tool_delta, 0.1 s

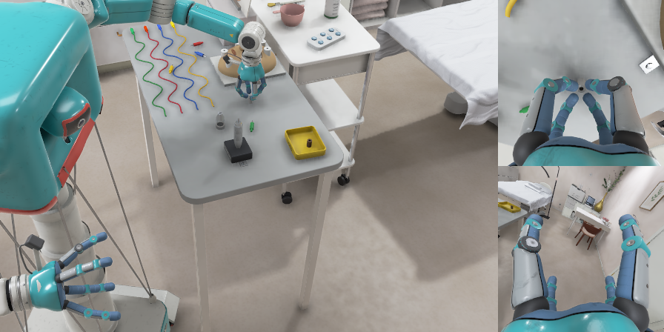R -231 818 547, 95 7 31, 27 32 -91, 126, tips 0 -73 123, 72 0 123, 0 72 123, -72 0 123. L 29 1079 1415, 1 100 0, -29 0 96, 19, tips 0 17 120, 14 0 119, 0 -15 119, -13 0 119. Base. Camera 1961, 2 70 71, 100 -2 0

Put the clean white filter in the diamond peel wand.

R500500500 L500500515500500500514t500506503i509500504m500491504r490500504 B500500500
